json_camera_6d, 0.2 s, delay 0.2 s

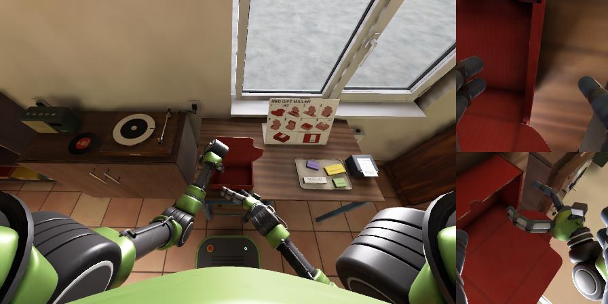R 30 188 791, -66 -31 68, -66 -19 -73, 126, tips 0 -75 145, 12 74 147, -12 74 146. L -89 109 942, 12 52 84, -99 3 12, 94, tips 0 56 146, 12 -55 147, -12 -55 147. Base. Head 0 58. Camera 946, 0 -53 -85
{"right": {"position": [0.030, 0.188, 0.791], "rotation": [-0.355, 0.932, 0.078, -0.659, -0.189, -0.728], "gripper": 0.126, "thumb": [0.000, -0.075, 0.145], "index": [0.012, 0.074, 0.147], "middle": [-0.012, 0.074, 0.146]}, "left": {"position": [-0.089, 0.109, 0.942], "rotation": [-0.034, 0.853, -0.521, -0.992, 0.034, 0.120], "gripper": 0.094, "thumb": [0.000, 0.056, 0.146], "index": [0.012, -0.055, 0.147], "middle": [-0.012, -0.055, 0.147]}, "base": [0.000, 0.000, 0.000], "head": [0.000, 1.011]}

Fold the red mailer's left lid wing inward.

{"right": {"position": [0.113, 0.105, 0.844], "rotation": [-0.723, 0.664, -0.190, -0.477, -0.679, -0.557], "gripper": 0.126, "thumb": [0.000, -0.076, 0.145], "index": [0.012, 0.074, 0.146], "middle": [-0.012, 0.074, 0.146]}, "left": {"position": [-0.119, 0.059, 0.888], "rotation": [0.159, 0.894, -0.418, -0.875, 0.324, 0.359], "gripper": 0.095, "thumb": [0.000, 0.057, 0.145], "index": [0.012, -0.055, 0.147], "middle": [-0.012, -0.055, 0.146]}, "base": [0.000, 0.000, 0.000], "head": [-0.001, 1.011]}
